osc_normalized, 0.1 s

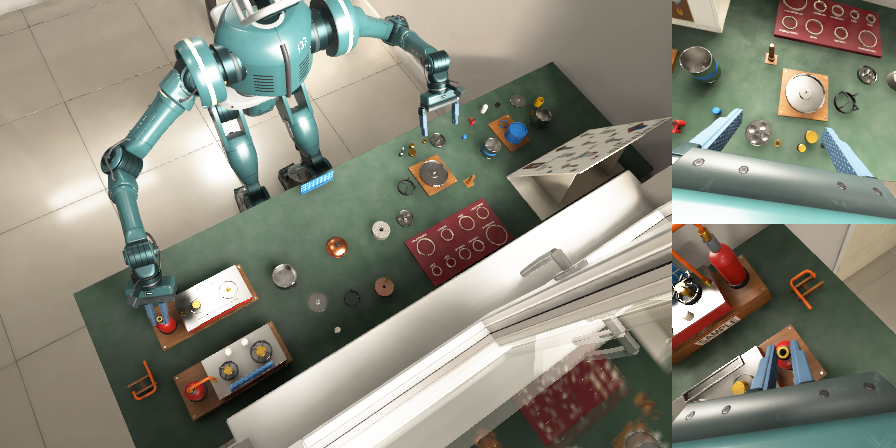R 541 -593 99, 55 -22 -81, -38 -93 -1, 19. L 406 430 124, 57 -5 -82, -8 -100 1, 110. Base. Camera 915 -411 1299, -29 28 -92, 52 85 9

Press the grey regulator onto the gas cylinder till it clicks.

[0.000, 0.000, 0.031, 0.000, 0.000, 0.000, 0.99, 0.000, 0.000, 0.000, 0.000, 0.000, 0.000, -1.00, 0.000, 0.000, 0.000]
